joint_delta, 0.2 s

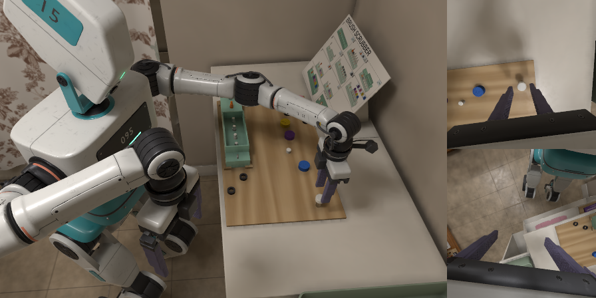R joints 142 37 -113 98 -49 97 -126, 400 -184 284, 0 0 -100, 0 100 0, 128. L joints 89 17 -74 42 -102 100 54, 630 211 81, -1 0 -100, 50 -86 0, 46. Torso joints 273. Base. Camera 641 -458 926, -30 61 -73, 91 42 -2

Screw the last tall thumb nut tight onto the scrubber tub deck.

R500501500500500500500500 L496506499511498492504500 B500500500
